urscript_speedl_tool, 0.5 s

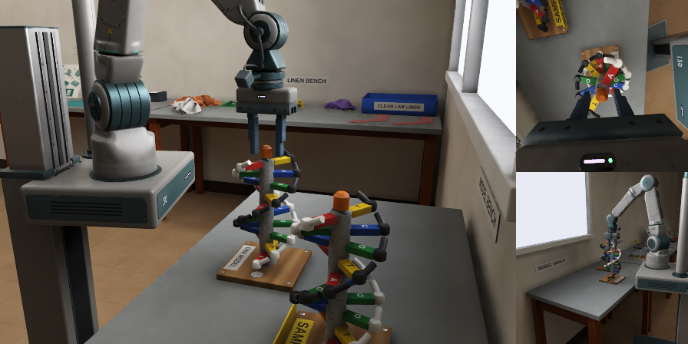R 16 212 894, 0 100 0, -92 0 39, 43. Base. Camera 1253, 0 28 96, 100 1 0

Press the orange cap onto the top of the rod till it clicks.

speedl(in_tool([0.000, 0.001, -0.145, 0.00, 0.00, 0.00]), a=5)
rq_move(156)
set_base([0.000, 0.000, 0.000])
